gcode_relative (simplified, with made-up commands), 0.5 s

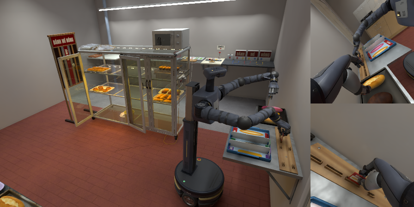R 640 42 72, 8 1 -100, 99 13 8, 0, tips 15 40 124, 24 52 126, 6 53 125, -10 40 63, -21 39 57. L 486 392 231, 4 -25 -97, -14 96 -26, 68, tips 15 -5 124, 24 -88 126, 6 -88 125, -10 -40 66, -21 -39 60. Base. Camera 564 -1518 959, -53 73 -42, 82 57 -5

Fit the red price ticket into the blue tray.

T1 G91 G1 X-56.0 Y-6.9 Z30.9 A0.2 B0.8 C-0.7 S0.0
T1 M100 (index) -0.2 -0.9 -0.1
T1 M100 (ring) 0.2 0.4 -4.1
T1 M100 (little) -0.6 0.7 -2.6
